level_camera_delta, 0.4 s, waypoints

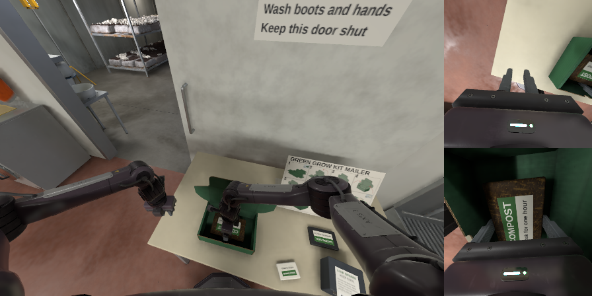R 32 780 239, 0 100 -1, 24 1 97, 100. L -247 678 265, 0 100 0, 100 0 0, 24. Base. Head 0 45. Camera 819, 0 71 71, 100 0 0

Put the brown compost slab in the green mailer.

R499519499501500500510 L500500500 B500500500 E500500
